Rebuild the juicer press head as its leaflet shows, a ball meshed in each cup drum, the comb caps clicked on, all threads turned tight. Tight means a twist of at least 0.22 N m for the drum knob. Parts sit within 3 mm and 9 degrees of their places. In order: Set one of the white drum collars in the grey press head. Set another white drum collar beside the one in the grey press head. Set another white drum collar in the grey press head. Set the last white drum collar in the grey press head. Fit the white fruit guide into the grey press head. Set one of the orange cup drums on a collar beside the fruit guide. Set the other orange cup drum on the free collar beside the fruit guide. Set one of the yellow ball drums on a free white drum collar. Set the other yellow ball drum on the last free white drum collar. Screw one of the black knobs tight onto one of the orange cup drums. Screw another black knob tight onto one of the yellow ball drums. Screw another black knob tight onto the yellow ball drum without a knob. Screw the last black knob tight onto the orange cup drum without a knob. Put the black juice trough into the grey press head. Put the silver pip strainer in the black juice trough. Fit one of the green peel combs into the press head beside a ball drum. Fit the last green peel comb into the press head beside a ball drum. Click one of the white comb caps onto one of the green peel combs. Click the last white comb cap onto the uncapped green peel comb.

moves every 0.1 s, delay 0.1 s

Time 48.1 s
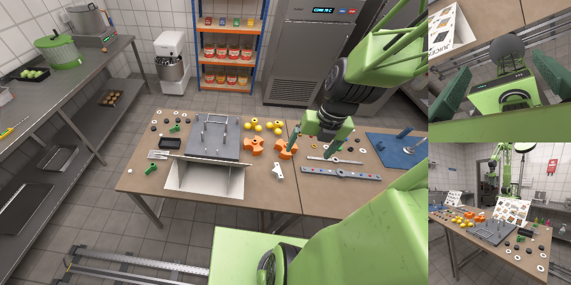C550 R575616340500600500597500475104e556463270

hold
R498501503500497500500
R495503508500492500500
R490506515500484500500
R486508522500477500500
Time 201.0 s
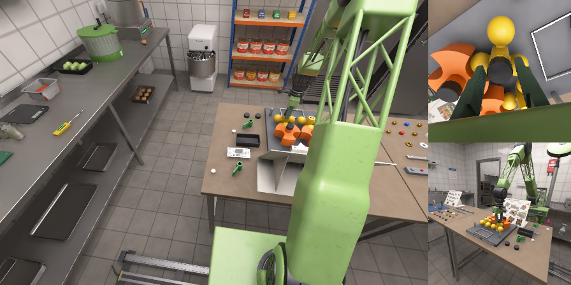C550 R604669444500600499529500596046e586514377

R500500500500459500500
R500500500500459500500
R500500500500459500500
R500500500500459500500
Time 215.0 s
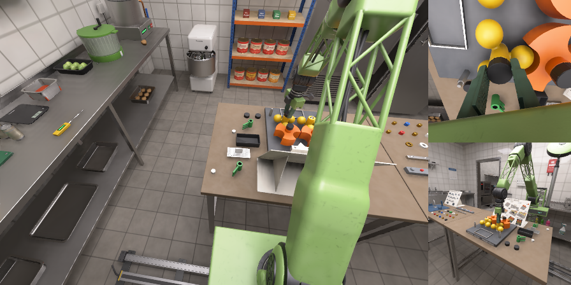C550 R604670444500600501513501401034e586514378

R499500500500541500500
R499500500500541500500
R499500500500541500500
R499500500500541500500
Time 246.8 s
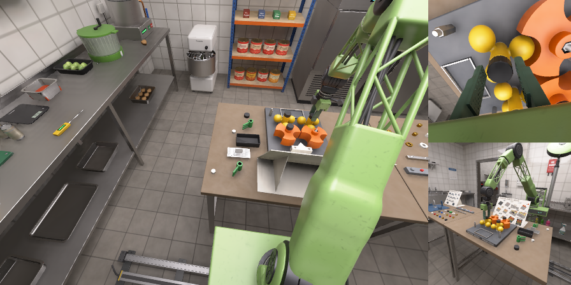C550 R638670440500600500490500401047e606517373

R500500500500459500500
R500501500500459500500
R500500500500459500500
R500499500500459500500
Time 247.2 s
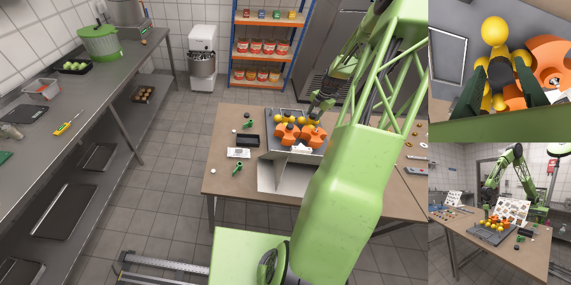C550 R638670440500600500549500413047e606517373

R500500500500459500500
R500500500500459500500
R500500500500460500500
R500500500500460500500
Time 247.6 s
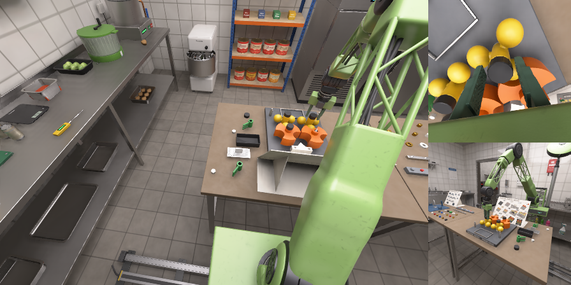C550 R638669440500600500590500456047e606517373

R500500500500459500500
R500500500500459500500
R500500500500459500500
R500500500500459500500
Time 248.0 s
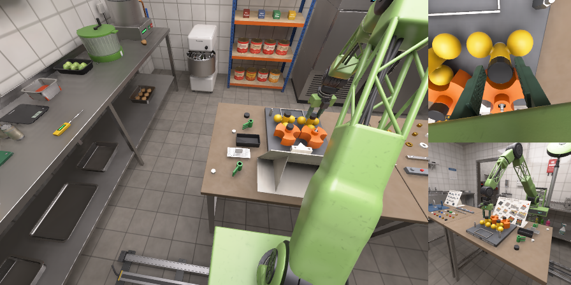C550 R638669440500600500599500515047e606517373

R500500500500459500500
R500500500500459500500
R500500500500459500500
R500500500500459500500
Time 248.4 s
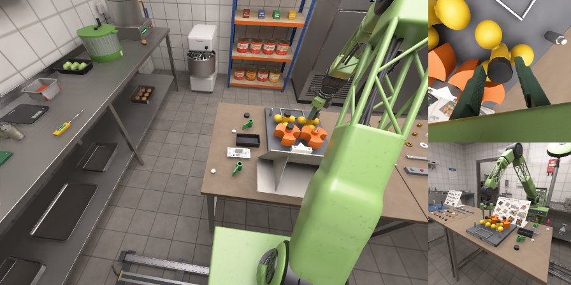C550 R638669440500600500572500569047e607517373

R500500500500459499500
R500500500500459499500
R500500500500459500500
R500500500500459500500
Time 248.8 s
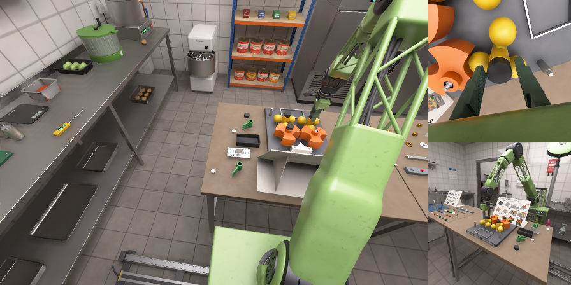C550 R638669440500600500520500598047e606517373

R500500500500459500500
R500500500500459500500
R500500500500459500500
R500500500500460500500
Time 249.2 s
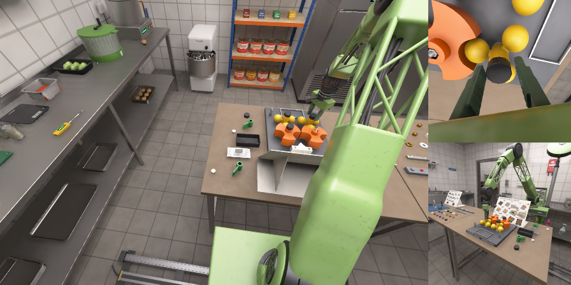C550 R638669440500600500460500592047e606517373

R500500500500471500500
hold
hold
R500500500500500500500
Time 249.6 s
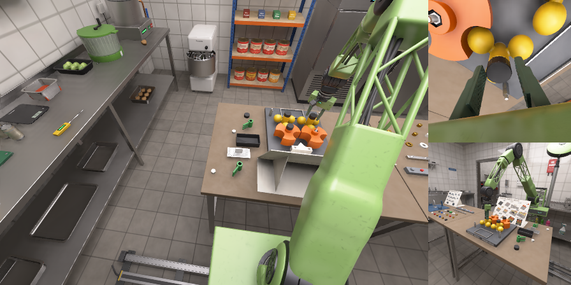C550 R638669440500600500427500568047e606517373

hold
R500500500500500500460
R500500500500500500460
R500500500500500500460
R500500500500500500464
